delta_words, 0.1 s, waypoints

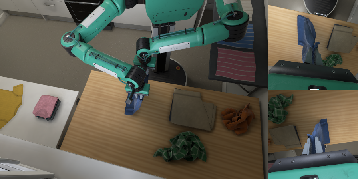R -52 833 361, 0 100 0, -97 0 23, 13. L -13 831 508, 1 100 -1, 97 -1 -24, 8. Base. Camera 1984, -9 90 43, 100 9 0

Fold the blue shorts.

R right 4 up 28 tipaway 0 close 6 L right 4 up 27 away 1 tipaway 0 close 4 B500500500
